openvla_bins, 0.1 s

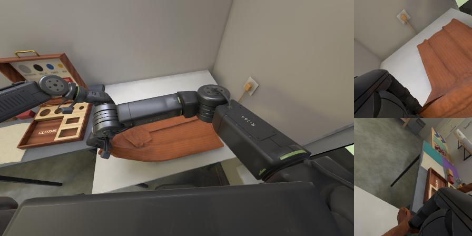R -269 113 453, 3 55 84, -100 0 4, 0, tips 10 30 104, 15 40 104, 2 41 107, -11 38 102, -23 40 92. L -314 -37 554, 3 55 84, -88 41 -24, 1, tips 11 -29 105, 17 -42 105, 4 -42 105, -11 -38 102, -23 -40 92. Base. Head -3 56. Camera 1438, 0 -55 -83

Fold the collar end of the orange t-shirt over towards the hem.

128 124 122 128 127 129 0 128 128 128 128 128 128 128 128 128 128 128 128 128 128 128 128 124 122 127 127 128 0 128 128 128 128 128 128 128 128 128 128 128 128 128 128 128 128 128 128 128 128
